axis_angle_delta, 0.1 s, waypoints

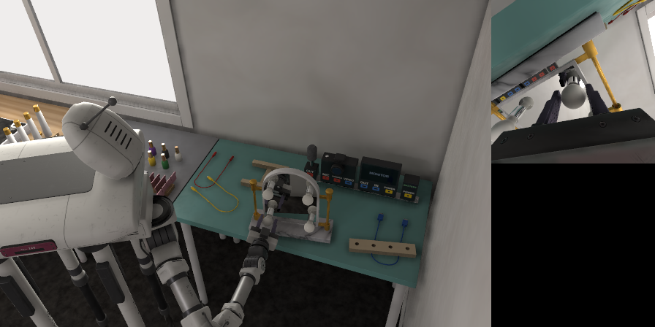R 617 204 87, 38 93 -1, -89 36 29, 47. Base. Camera 482 -970 1415, 4 75 -66, 99 -12 -8

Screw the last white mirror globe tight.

position: -0.1 0.0 0.0; rotation: -0.38 -0.92 -0.11 0.9; gripper: 4.3
base: 0.0 0.0 0.0
